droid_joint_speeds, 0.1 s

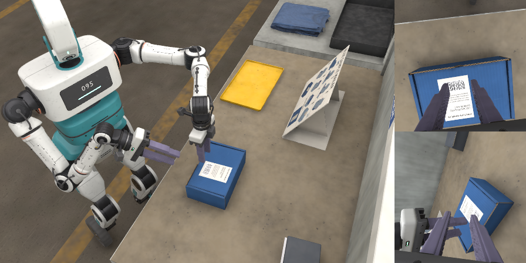R joints 33 0 -32 118 22 -85 -85, 520 67 221, 62 58 -53, -38 -37 -85, 38. L joints 89 33 -85 79 88 -94 67, 546 194 145, 0 0 -100, -37 93 0, 43. Torso joints 356. Base. Camera 1181 -374 1187, -52 44 -73, 70 71 -7

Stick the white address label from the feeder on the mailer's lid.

[0.00, 0.00, 0.00, -0.01, 0.00, 0.01, 0.00, 0.48, 0.14, 0.54, 0.16, 0.58, 0.13, -0.25, 0.06, 0.44, 0.000, 0.000, 0.000, 0.00]
